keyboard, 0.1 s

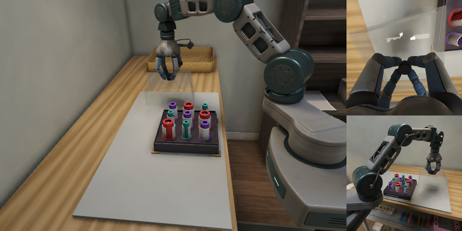R -33 388 980, 0 100 1, -85 0 -53, 26, tips 0 -21 157, 24 0 157, 0 24 157, -22 0 157. Base. Camera 552, -2 52 85, 100 4 0

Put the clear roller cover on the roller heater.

> d3 r16 s14 x15
